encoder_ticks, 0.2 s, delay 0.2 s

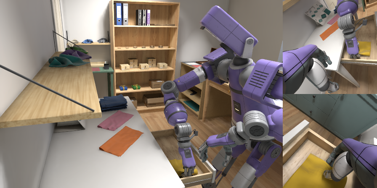R joints 87 16 -109 94 61 -47 -1, 345 57 737, 0 -27 -96, 1 96 -27, 18, tips 15 29 124, 21 64 126, 5 59 124, -13 65 122. L joints -46 84 57 132 -89 46 161, 355 268 963, 0 0 -100, -64 76 0, 55, tips 15 -12 125, 21 -82 125, 4 -82 125, -13 -82 122. Torso joints 455. Base. Camera 811 815 1460, -26 -91 -33, -96 27 2
3033,2227,809,3117,2742,1516,2031,18,15,29,124,21,64,126,5,59,124,-13,65,122,1521,2998,2697,3544,1037,2574,3884,55,15,-12,125,21,-82,125,4,-82,125,-13,-82,122,455,0,0,2048

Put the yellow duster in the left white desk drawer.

3032,2238,830,3143,2740,1547,2028,23,15,29,124,21,64,126,3,72,127,-13,64,122,1521,2998,2697,3543,1039,2574,3882,55,15,-12,125,22,-82,125,4,-82,125,-13,-82,122,455,0,0,2048
